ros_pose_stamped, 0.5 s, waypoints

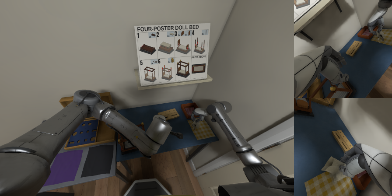R 536 -423 96, -11 -8 -99, 74 66 -14, 0, tips 18 48 132, 26 62 135, 7 59 134, -11 46 60. L 415 -104 232, 0 0 -100, -98 19 0, 32, tips 15 -27 134, 25 -74 136, 7 -74 135, -11 -43 71. Base. Head -4 45. Camera 136 -8 783, 70 -5 -71, -7 -100 0
right_pose: {position: {x: 0.5356, y: -0.4233, z: 0.0955}, orientation: {x: -0.406, y: -0.911, z: 0.060, w: 0.035}}
right_gripper: {position: 0.0000}
right_thumb: {thumb_x: 0.0183, thumb_y: 0.0477, thumb_z: 0.1316}
right_index: {index_x: 0.0258, index_y: 0.0616, index_z: 0.1347}
right_middle: {middle_x: 0.0068, middle_y: 0.0586, middle_z: 0.1336}
right_ring: {ring_x: -0.0110, ring_y: 0.0463, ring_z: 0.0603}
left_pose: {position: {x: 0.4145, y: -0.1040, z: 0.2323}, orientation: {x: 0.635, y: -0.772, z: 0.000, w: 0.003}}
left_gripper: {position: 0.0316}
left_thumb: {thumb_x: 0.0146, thumb_y: -0.0267, thumb_z: 0.1344}
left_index: {index_x: 0.0254, index_y: -0.0744, index_z: 0.1355}
left_middle: {middle_x: 0.0066, middle_y: -0.0744, middle_z: 0.1352}
left_ring: {ring_x: -0.0107, ring_y: -0.0435, ring_z: 0.0712}
base: {forward: 0.0000, left: 0.0000, turn_left: 0.000}
head: {pan: -0.069, tilt: 0.785}

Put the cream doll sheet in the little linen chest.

right_pose: {position: {x: 0.5669, y: -0.4755, z: 0.0941}, orientation: {x: -0.658, y: -0.743, z: 0.091, w: 0.082}}
right_thumb: {thumb_x: 0.0193, thumb_y: 0.0618, thumb_z: 0.1256}
right_index: {index_x: 0.0240, index_y: 0.0521, index_z: 0.1316}
right_middle: {middle_x: 0.0063, middle_y: 0.0520, middle_z: 0.1304}
right_ring: {ring_x: -0.0110, ring_y: 0.0457, ring_z: 0.0605}
left_pose: {position: {x: 0.4146, y: -0.1041, z: 0.2322}, orientation: {x: 0.635, y: -0.772, z: 0.000, w: 0.003}}
left_gripper: {position: 0.0317}
left_thumb: {thumb_x: 0.0150, thumb_y: -0.0264, thumb_z: 0.1345}
left_index: {index_x: 0.0255, index_y: -0.0743, index_z: 0.1354}
left_middle: {middle_x: 0.0065, middle_y: -0.0745, middle_z: 0.1352}
left_ring: {ring_x: -0.0108, ring_y: -0.0434, ring_z: 0.0713}
base: {forward: 0.0000, left: 0.0000, turn_left: -0.001}
